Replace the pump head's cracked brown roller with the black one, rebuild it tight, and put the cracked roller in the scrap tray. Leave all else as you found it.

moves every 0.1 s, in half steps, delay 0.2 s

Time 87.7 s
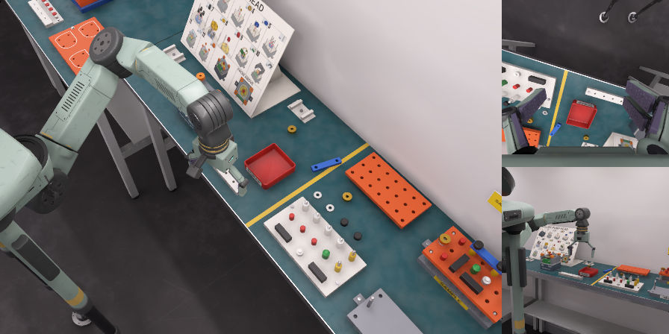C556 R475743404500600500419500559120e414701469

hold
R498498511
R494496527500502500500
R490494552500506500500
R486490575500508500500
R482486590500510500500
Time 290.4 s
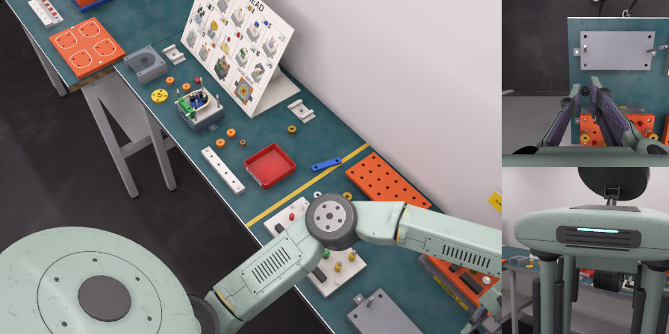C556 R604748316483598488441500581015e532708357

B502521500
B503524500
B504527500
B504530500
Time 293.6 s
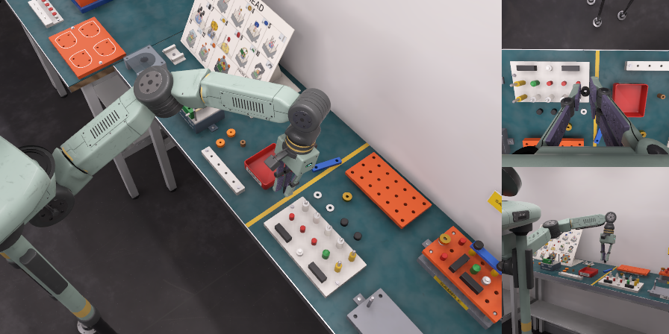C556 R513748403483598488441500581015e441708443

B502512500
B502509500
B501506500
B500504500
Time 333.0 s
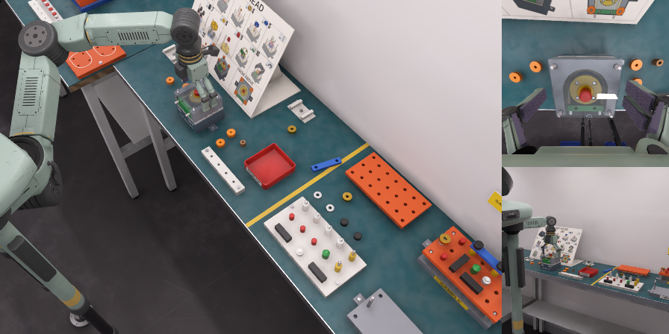C556 R455761490500600500559500419120e365709486

hold
hold
R500482500500500500460
R501464496500500500460
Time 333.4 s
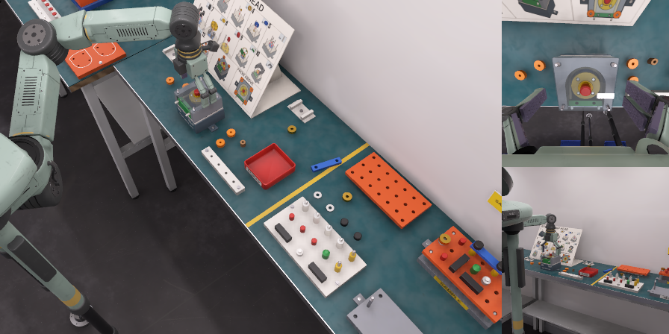C556 R455758490500600500559500419120e365707486

R513454478500500500460
R525452455500500500460
R536470435500500500460
R544492420500500500460
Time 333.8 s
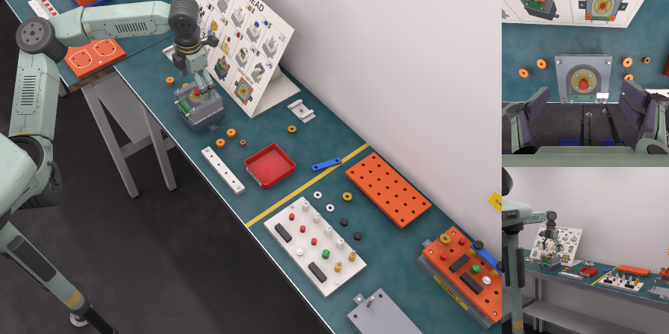C556 R456752488500600500559500419106e366704484

R547514415500500500460e552504496
R542530420500500500460e554532506
R534556438498500500468e544544511
R524576458e528542512
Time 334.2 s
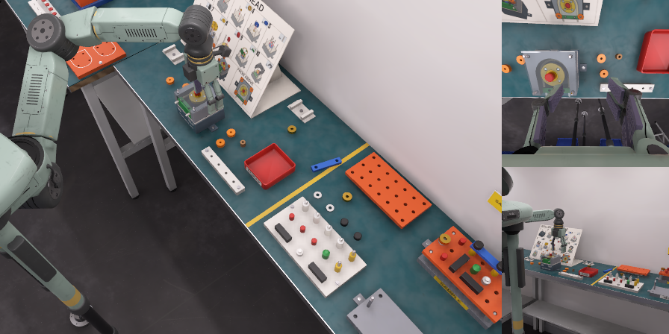C556 R465749472500600500559500419070e376701482

R511576480
R503568491
R500548498
R500530500
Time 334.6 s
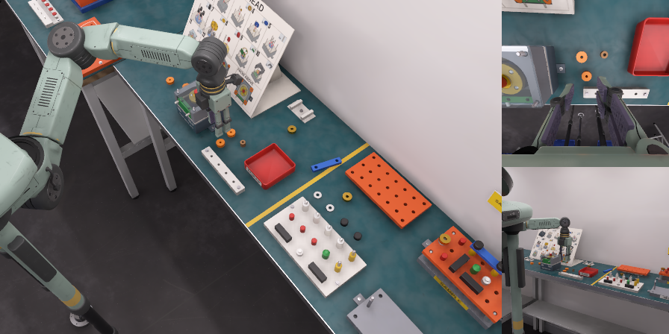C556 R470763462499600500559500419038e383710485

R500514500
R500506502
hold
hold
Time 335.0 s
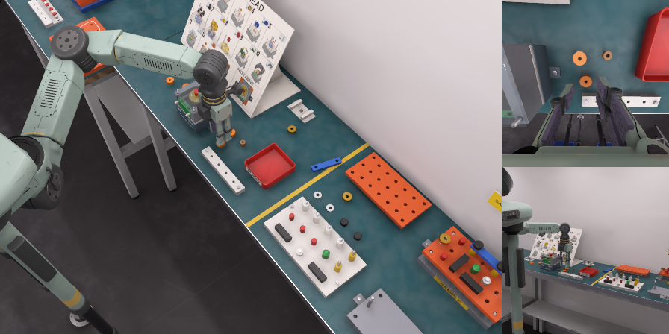C556 R470771462499600500559500419038e383713486

hold
R500514500
R502528500
R502536500
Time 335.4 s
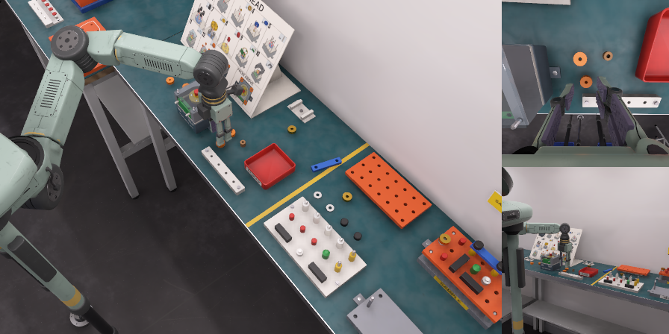C556 R470771462500600500559500419038e383714486

R502534500
R500528500
R500518498
R500508500
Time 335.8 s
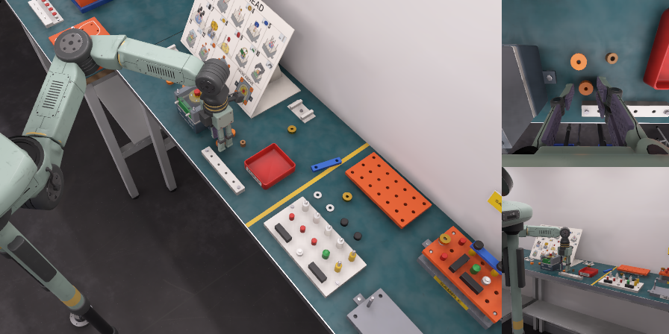C556 R471779462499600499559500419038e384717487

R500504500
hold
hold
R500498500502500500484
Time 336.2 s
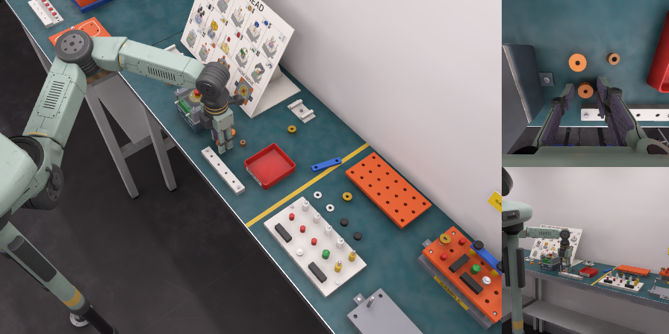C556 R471781462500600499559500419038e384718487

hold
R500500500
hold
hold
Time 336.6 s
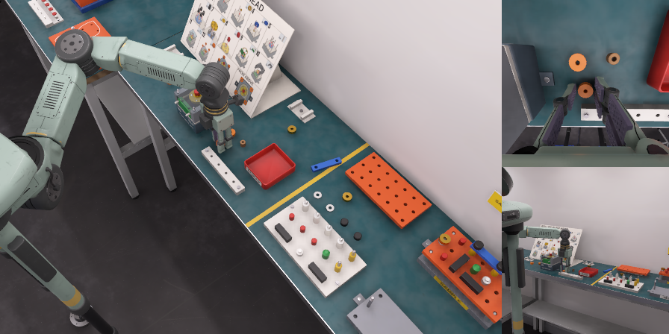C556 R471781462500600500559500419028e384718487

hold
R500498500
R500482500
R500460500500496500500
R500434500500466500500
R500416500500432500500
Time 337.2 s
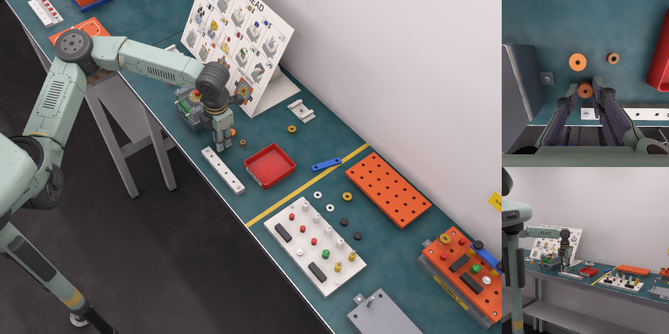C556 R471779462500600500559500419024e384717487

R498406502500410500500e496458486
R495408505500402500500e496468488
R484422513498398500500e484466488
R471442523500398500500e471480497
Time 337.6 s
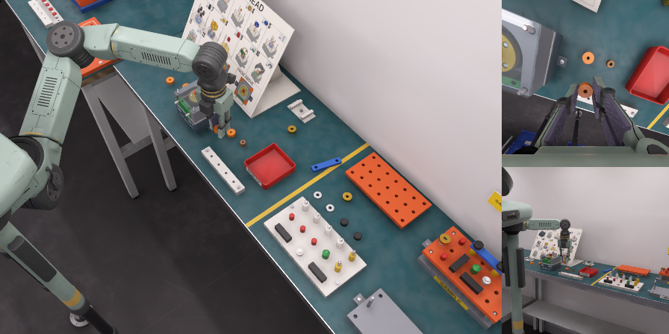C556 R470762462500600500588500453024e383708484

R452464540500396500500e449482500
R439484550498398500500e434494507
R437502551498404502500e435506509
R448514541500414502500e444504505
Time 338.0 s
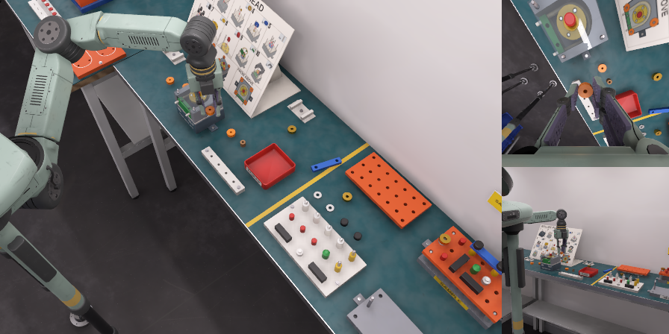C556 R464748467501600500596499529024e376702483

R469522523500444502500
R489524508500474500500
R500518500500490500500
R500508502
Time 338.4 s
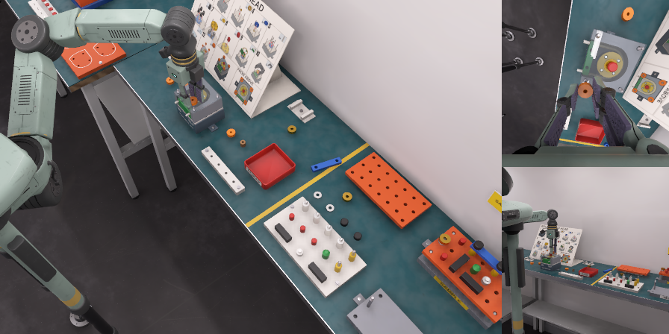C556 R453750476500600500562500579024e364703484

hold
hold
hold
R500506500500500500495
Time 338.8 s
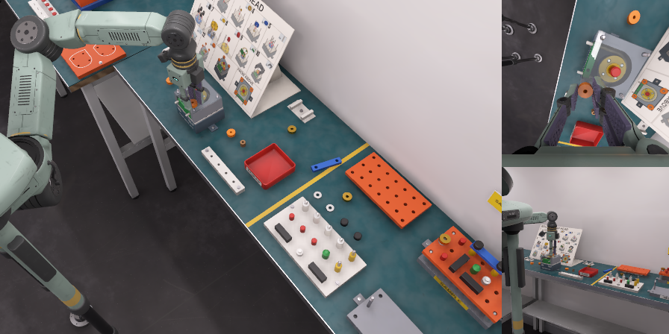C556 R453753476500600500558500581024e363703484

R500512498
R500512498
R500510500
R500510500
R500510500500508500500
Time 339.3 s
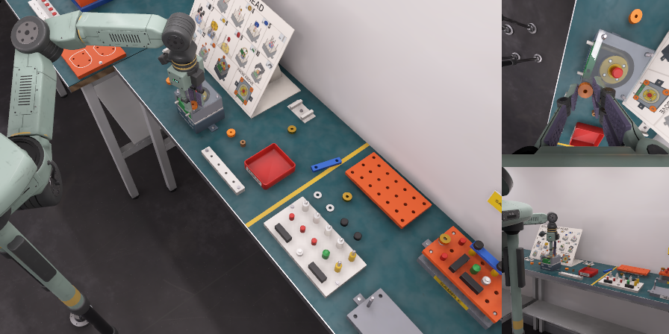C556 R453755476500600500558500581024e363704484

R500508498500546500500
R500508498500586500500
R500508498500604502500
R500508498500608502500e510542515
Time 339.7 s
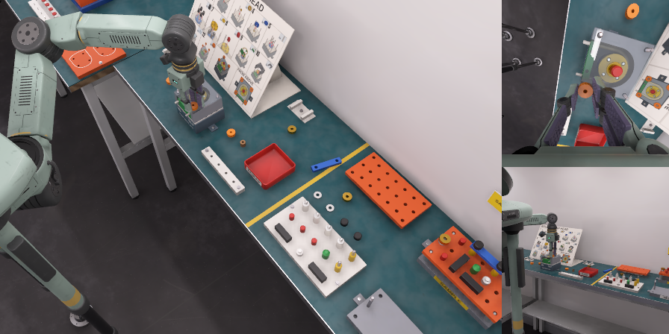C556 R453756476500600500570500572024e363705485

R500508498500608500500
R500508498498610500500
R500508498498610500500e500508502
R498508498500610500500e500504500
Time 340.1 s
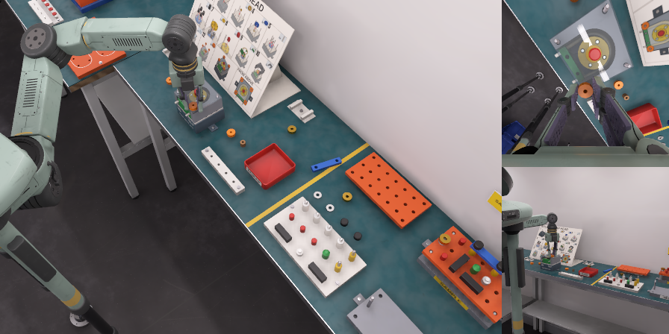C556 R453756476500600500600500501023e365713488

R498508498500610502500e500500500
R498508498498612502500e500500500
R498508498498610502500e500506502
R498508498500606502500e498496498
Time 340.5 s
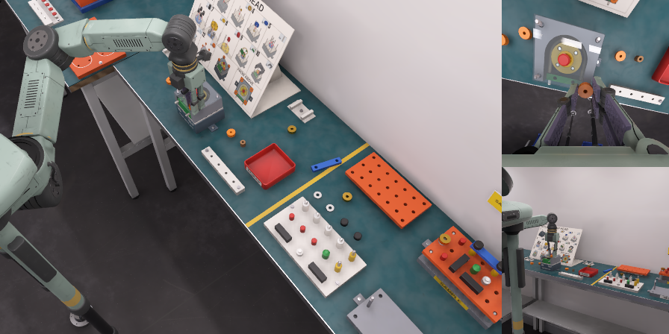C556 R453756476500600500569500428023e366714488

R498508498500608502500e500506502
R498508498500610502500e500504502
R498508500500608502500e498498500
R498508500500610502500e500508502
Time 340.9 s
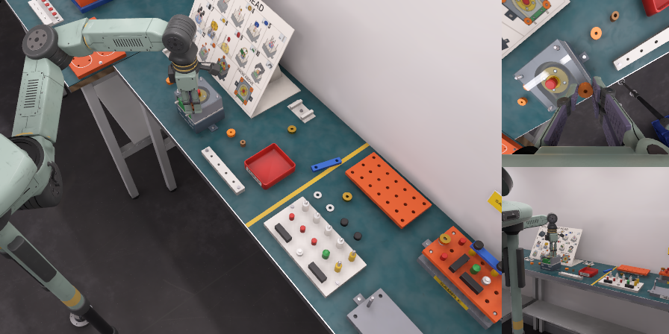C556 R453756476500600500493500400023e366714488

R498508500500608502500e500502500
R498508500500610500500e498502500
R498508500500608500500e494496499
R498508500500608502500e498496498
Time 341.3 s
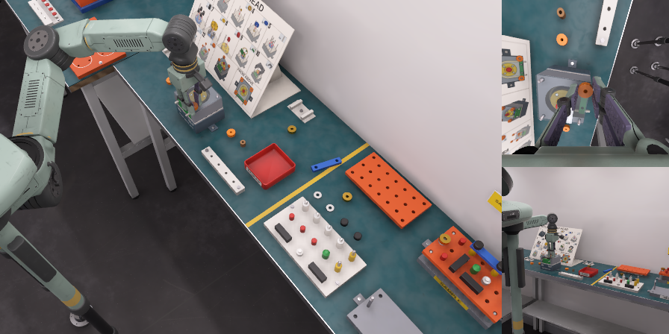C556 R453756476500600500423500437023e366714488

R498508500500608502500e503512504
R498508500500610500500e498502500
R498508502500610500500e498500500
R498508502500608500500e503512504
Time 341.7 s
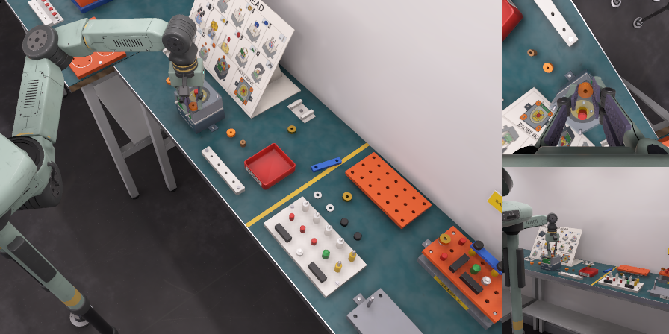C556 R453756476500600500401500513023e366714488

R500508500500608500500e500500500
R500508500500602500500e500502500
R500508500500564500500
hold
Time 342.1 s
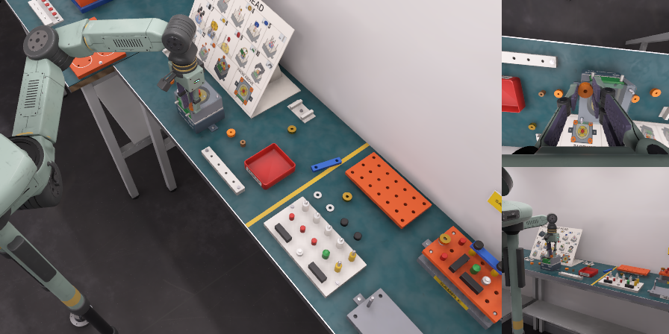C556 R453756476500600500442500581023e365714488

R500508500500504500500
hold
R500508500500502502510
R500508500500500502509
